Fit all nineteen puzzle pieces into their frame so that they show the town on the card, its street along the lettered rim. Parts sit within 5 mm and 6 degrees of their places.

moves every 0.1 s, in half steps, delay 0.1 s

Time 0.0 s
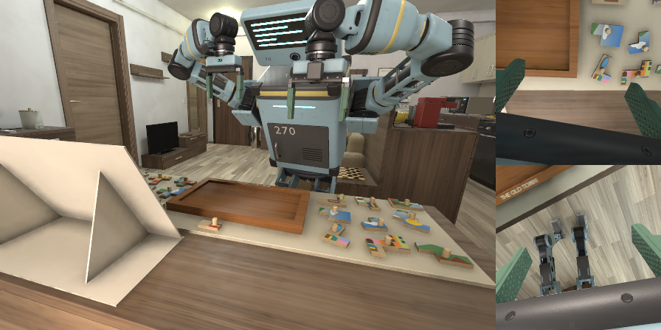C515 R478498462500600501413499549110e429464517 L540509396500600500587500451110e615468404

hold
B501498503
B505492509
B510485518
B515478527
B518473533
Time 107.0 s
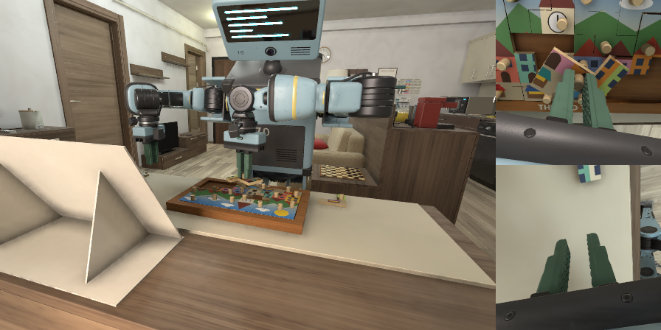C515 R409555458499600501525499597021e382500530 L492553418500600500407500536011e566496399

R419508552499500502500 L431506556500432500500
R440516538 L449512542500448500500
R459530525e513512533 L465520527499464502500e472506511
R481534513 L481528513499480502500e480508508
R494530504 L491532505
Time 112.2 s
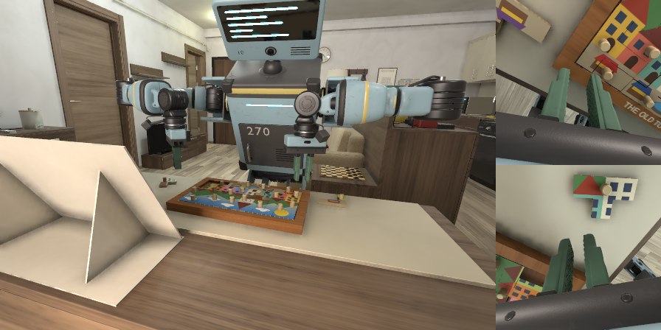C515 R438556442499600501458499591020e382495494 L546556417500600500400500494021e621497405

R456504517500506500500 L601502484500500500500e610502566
R462500515500506500500 L589500485e590502566
R466502515500506500500 L575504487
R475516510502504501500 L554516490
R482528505 L536528495
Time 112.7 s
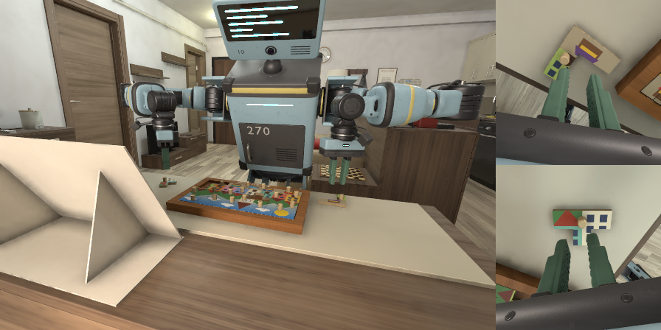C515 R428558446499600501462499593020e380496505 L568557414499600500400499494021e644498421

R492532503500502500500 L519532498
R497528501 L507528499
R500516500 L501514498
L498504499
hold
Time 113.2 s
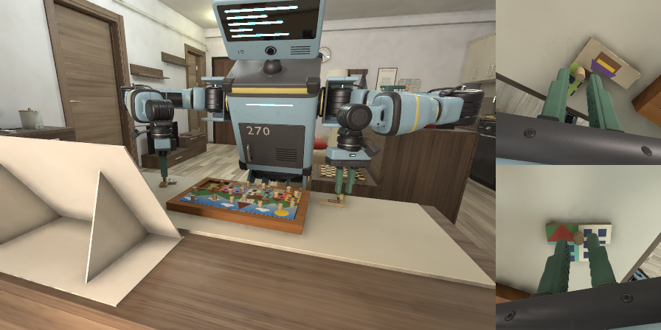C515 R427563446499600501463499593020e380498506 L570563414500600500400500494021e646501423

L500500500
R500500500
R500504500
R500508500
R500510500
R500510500
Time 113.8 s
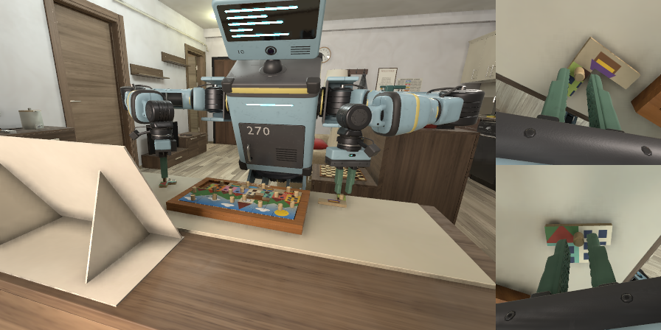C515 R427565446499600501463499593020e380499506 L570563414500600500400500494021e646501423

R500512500
R500512500
R500510500
R500510500
hold
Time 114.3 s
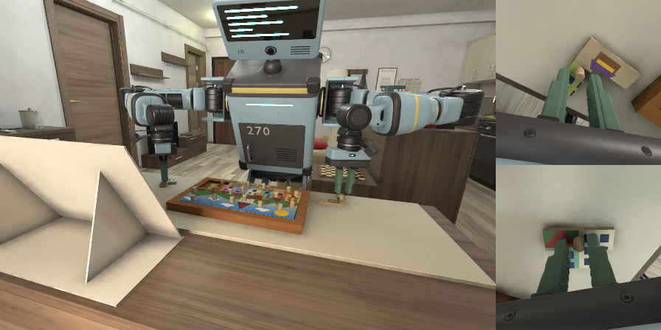C515 R427568446499600501463499593020e380500506 L570563414500600500400500494021e646501423

hold
hold
R500500500500500500480
hold
hold
hold
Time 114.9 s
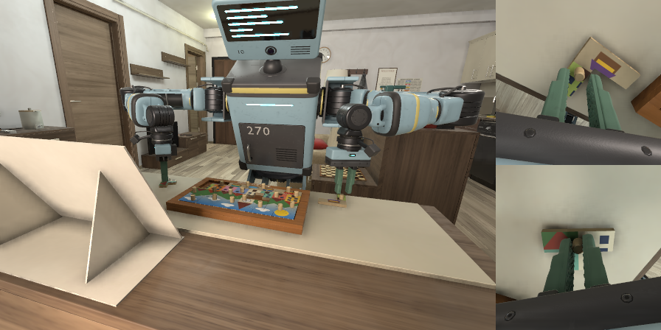C515 R427568446499600501463499593011e380500506 L570563414500600500400500494021e646501423

R500486500
R500462500
R509444495500496500500
R523440489500490500500
R544452477500482500500e508476446
